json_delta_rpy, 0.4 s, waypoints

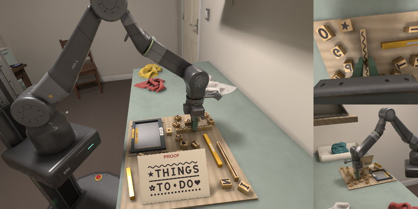R 565 282 36, 0 0 -100, 46 -89 0, 13. Base. Camera 681 -294 519, -38 76 -53, 92 39 -9

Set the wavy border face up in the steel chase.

{"arm": {"position": {"x": -0.4, "y": -0.8, "z": 13.8}, "rotation": {"roll": 0.0, "pitch": 0.1, "yaw": 0.0}, "grip": 0.08}}
